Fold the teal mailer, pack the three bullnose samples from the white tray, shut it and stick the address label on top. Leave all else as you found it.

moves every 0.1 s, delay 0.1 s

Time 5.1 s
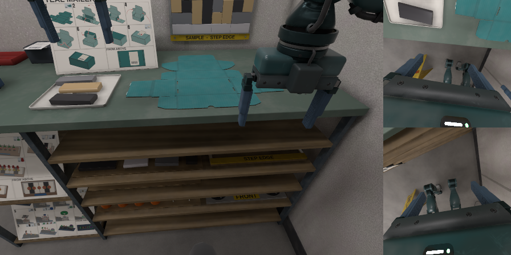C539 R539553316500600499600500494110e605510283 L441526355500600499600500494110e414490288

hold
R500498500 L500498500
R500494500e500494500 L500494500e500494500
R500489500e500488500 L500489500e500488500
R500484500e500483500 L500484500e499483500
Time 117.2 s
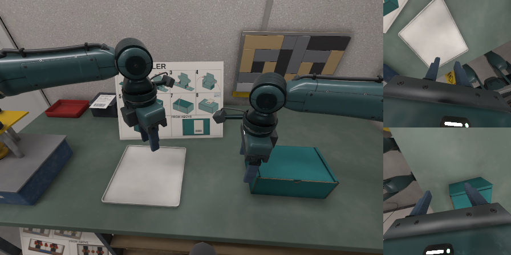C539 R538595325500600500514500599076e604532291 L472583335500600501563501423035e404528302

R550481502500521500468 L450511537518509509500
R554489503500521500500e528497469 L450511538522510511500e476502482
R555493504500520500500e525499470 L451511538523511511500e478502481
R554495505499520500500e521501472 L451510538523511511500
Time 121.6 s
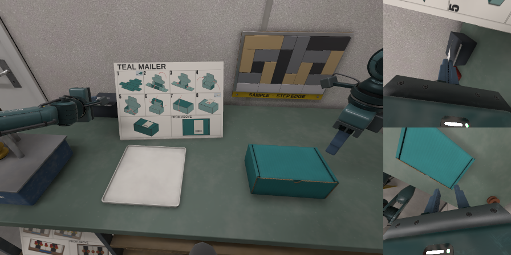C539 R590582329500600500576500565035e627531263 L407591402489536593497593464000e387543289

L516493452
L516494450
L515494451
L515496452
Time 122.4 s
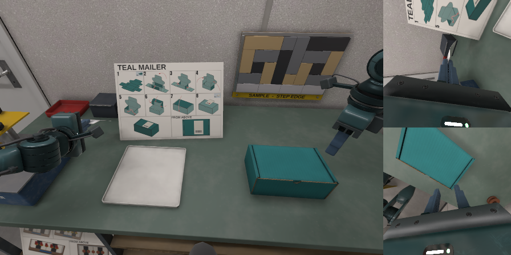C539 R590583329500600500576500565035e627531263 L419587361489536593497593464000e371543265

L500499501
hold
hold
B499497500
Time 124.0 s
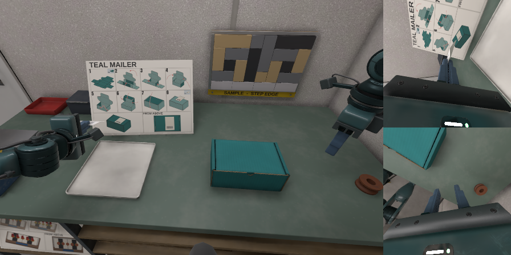C539 R590583329500600500576500565035e625531263 L419587360489535593497593464000e369543264

B497480500
B498486500
B499492500
hold
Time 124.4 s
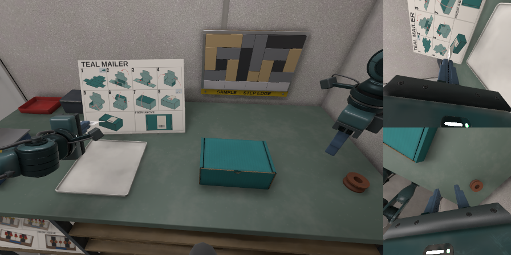C539 R590583329500600500576500565035e626531263 L419587360489536593497593464000e370543264

hold
hold
hold
hold
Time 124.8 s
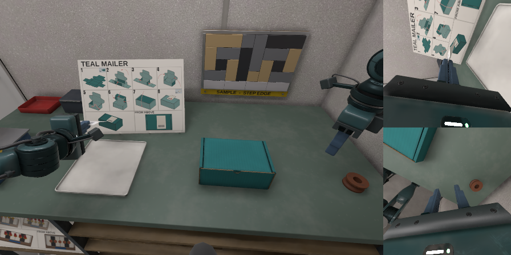C539 R590583329500600500576500565035e627531263 L419587360489536593497593464000e371543264

L526498495
L552497490
L564497488
L563497488e532507550
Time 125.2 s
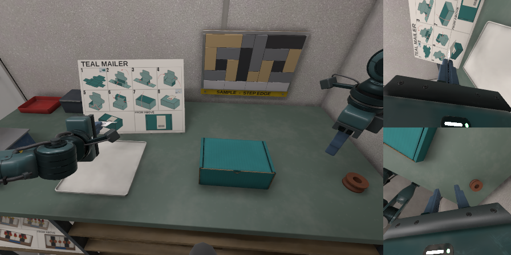C539 R590583329500600500576500565035e627531263 L433586357489535593497593464000e374544271

L563496488e540505552
L562496488e547506550
L564497488e553509547
L563498488e557511541
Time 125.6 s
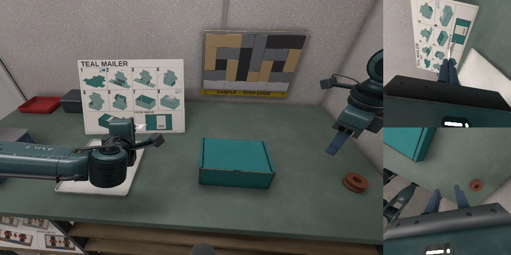C539 R590583329500600500576500565035e627531263 L460585352489535593497593464000e390547292

L563499489e561512535
L562501490e562512528
L563504490e565512522
L563504490
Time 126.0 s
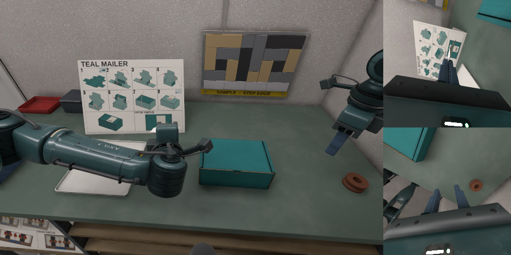C539 R590583329500600500576500565035e627531263 L487585348489536593497593464000e416552308

L564505491
L562506491
L563506491
L562507491e560507491
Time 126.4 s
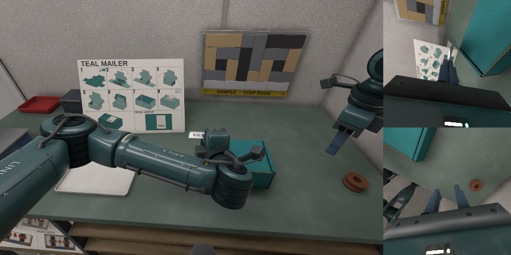C539 R590583329500600500576500565035e627531263 L514587344489535593497593464000e445557311

L563507492e560504486
L560506492e555502483
L537504495
L512501498
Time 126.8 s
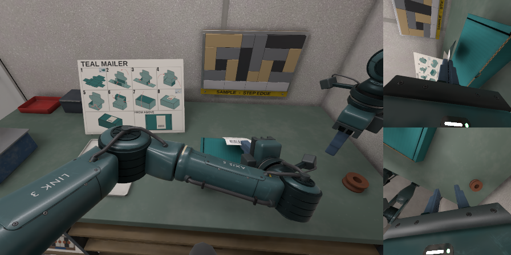C539 R590583329500600500576500565035e626531263 L539589340488535593497593464000e470560306

L500500501
L499500501500501499500
L500502501
L501510502500503500500
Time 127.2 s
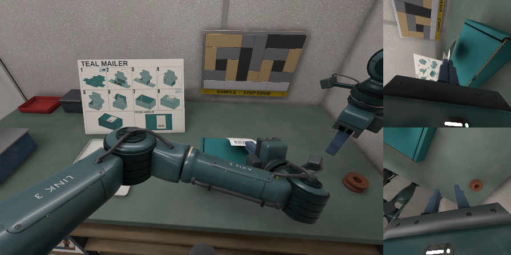C539 R590583329500600500576500565035e627531263 L540589340489535593498593464000e473560304

L500519502500504500500
L499522498
L500521494
L500519493
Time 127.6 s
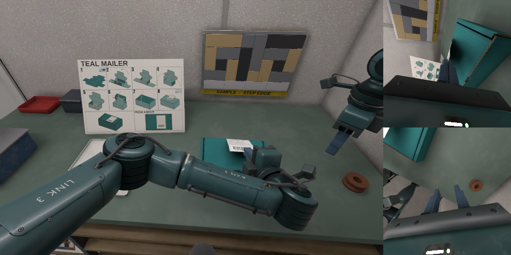C539 R590583329500600500576500565035e627531263 L540597340493535593496593464000e472563304

L500515495
L500511497
L500507498500500500513
L500504499
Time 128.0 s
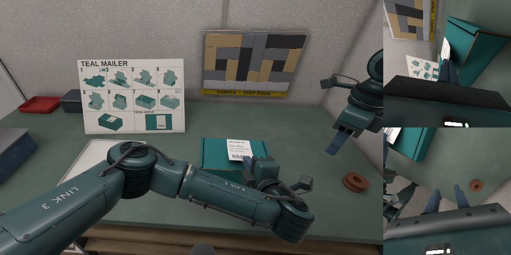C539 R590583329500600500576500565035e627531263 L540603338493535593496593464000e472567302

hold
L500500500
L500500498
L500499492
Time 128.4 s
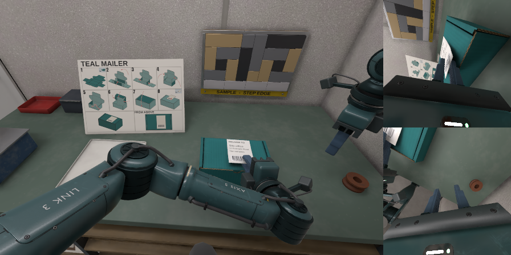C539 R590583329500600500576500565035e627531263 L540603338493535593496593465013e473567302

L501498485
L502497481
L502497482
L501498490
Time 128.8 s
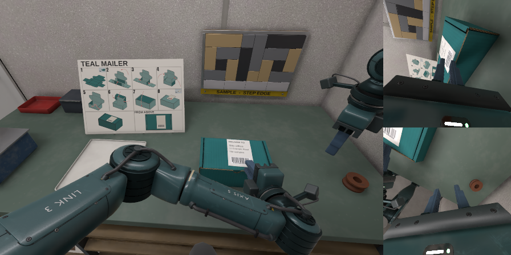C539 R590583329500600500576500565035e627531263 L540603331493536593496593464013e474568301

hold
L500500500
L500500500
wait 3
L499501500
hold
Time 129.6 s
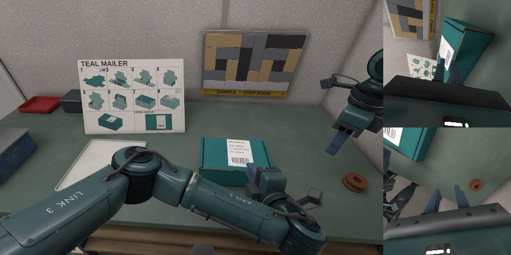C539 R590583329500600500576500565035e627531263 L540602329493535593496593464013e474568301

L499500500
Le501496501
hold
L500495502494500499487
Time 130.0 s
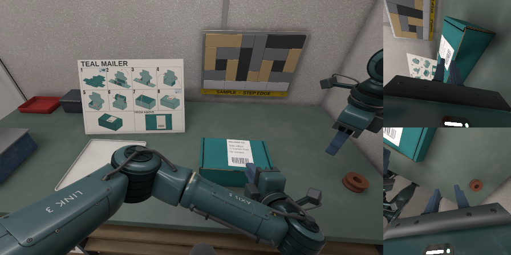C539 R590583329500600500576500565035e627531263 L540602330493535593496593464013e474568301

L500485505482501498500
L498484512474502496500
L495494519472502496500
L494507521475501496500
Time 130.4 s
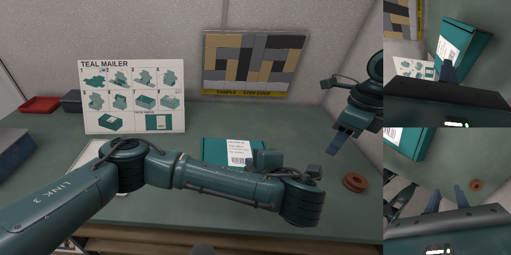C539 R590583329500600500576500565035e627531263 L539598333496560580499580440000e470565304

L496517518480501497500
L498521511486501498500
L499521505
L500516501
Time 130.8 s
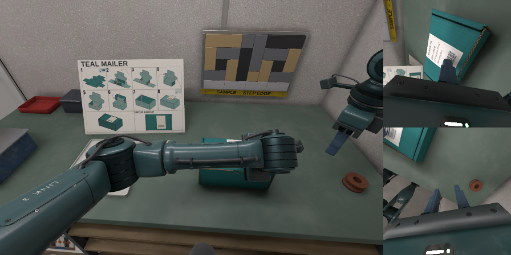C539 R590583329500600500576500565035e627531263 L538605340499579561501561421000e464567305

L500508499
L500500502
L501490508499500500500
L501486518
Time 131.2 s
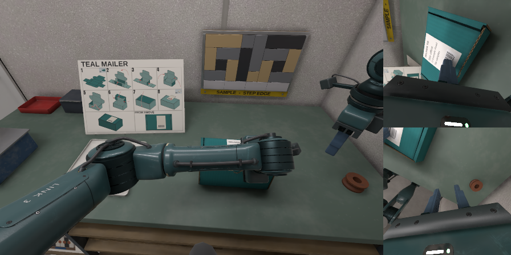C539 R590583329500600500576500565035e627531263 L538606340499579562501562421000e464568305

L502492525
L502504522
L501513512
L500514503
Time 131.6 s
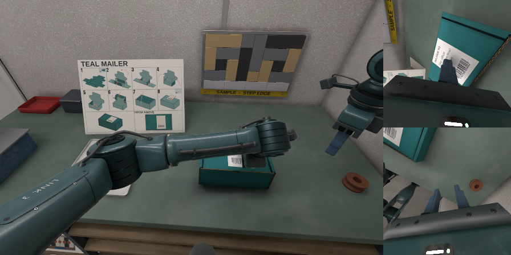C539 R590583329500600500576500565035e627531263 L539605349499579561501561421000e465565306

hold
L499500503
L500491509e501489504
L500487518e503487504
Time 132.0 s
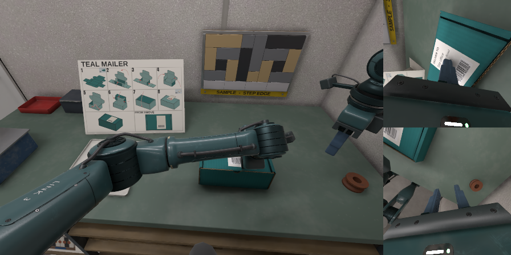C539 R590583329500600500576500565035e627531263 L539606350499579562501562421000e465566305

L502493524e506491501
L502504522
L501512511
L500513502
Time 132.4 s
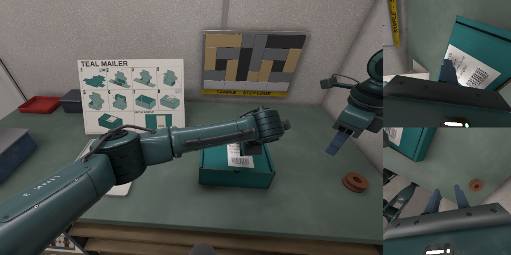C539 R590583329500600500576500565035e627531263 L539605359499579561501561421000e467562306

hold
L496494496499501500500
L489474490497504501500
L477460486496507501540
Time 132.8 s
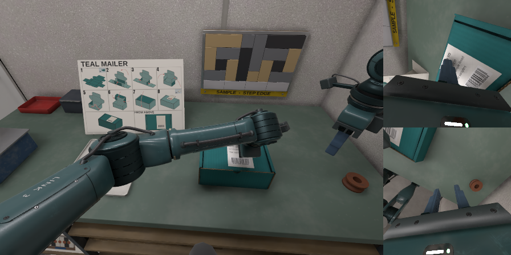C539 R590583329500600500576500565035e626531263 L538604358500579561500561421000e466563306

L464463485496507500540
L454473485496507500540
L448480486496507501540e444495505
L446484486496507501534e444494501
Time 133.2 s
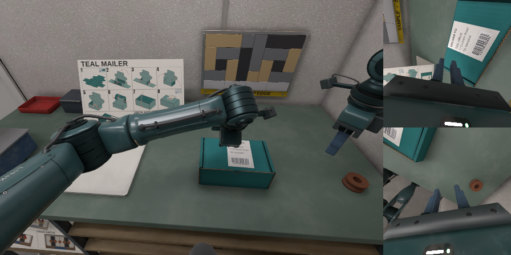C539 R590583329500600500576500565035e627531263 L522590351506582556491557418021e450560310

L446485486496507501500
L445485486496507501500
L446485486496507501500
L458489488497505501500
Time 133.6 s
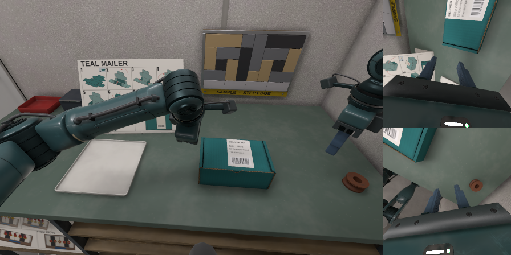C539 R590583329500600500576500565035e627531263 L500583346511585551482552417051e425558309

L479495494
hold
hold
L500500500499500500500
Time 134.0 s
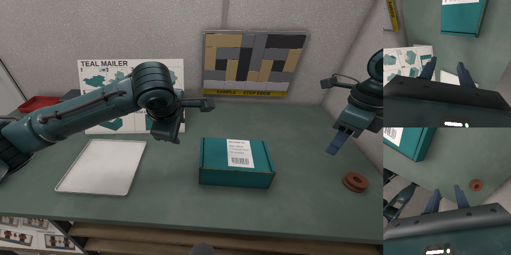C539 R590583329500600500576500565035e627531263 L492581344512586549479551416051e415557306

hold
hold
hold
hold
